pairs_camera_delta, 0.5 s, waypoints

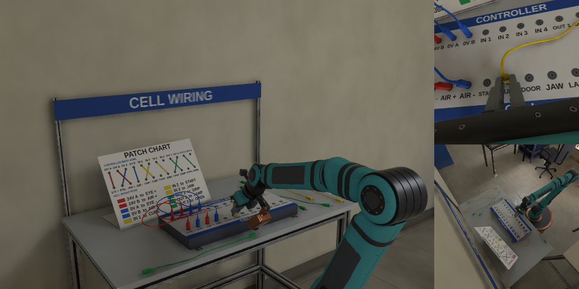R 72 253 1578, -39 63 67, 77 -17 61, 11. Camera 694, -2 -97 -24

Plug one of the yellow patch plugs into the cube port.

position x=+0 y=+0 z=+0 rotation rx=+0.2 ry=+0.0 rz=+0.1 grip=+12
